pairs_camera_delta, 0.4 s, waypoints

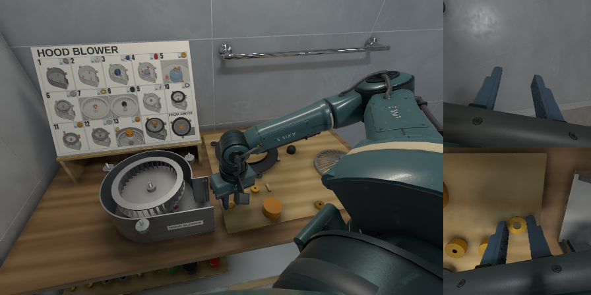R 28 159 576, 0 77 64, -90 28 -33, 26. L -179 996 237, 34 86 37, 2 39 -92, 41. Base. Head -40 40. Camera 1312, 0 -77 -64

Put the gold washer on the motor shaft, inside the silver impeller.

R: position x=-1 y=-10 z=-8 grip=-12 | base forward=+0 left=+0 turn_left=+0.0
